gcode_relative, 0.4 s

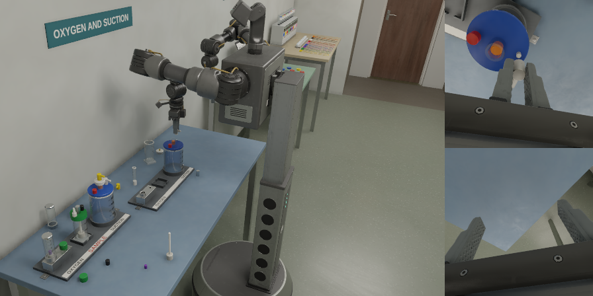R 389 -339 283, 0 0 -100, 78 -63 0, 98. L 407 23 226, 0 0 -100, 20 -98 0, 15. Base. Camera -400 1608 1052, 30 -84 -46, -93 -36 6

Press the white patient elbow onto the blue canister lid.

T2 G91 G1 X-0.6 Y0.1 Z-2.1 A0.0 B0.0 C-0.1 S0.3
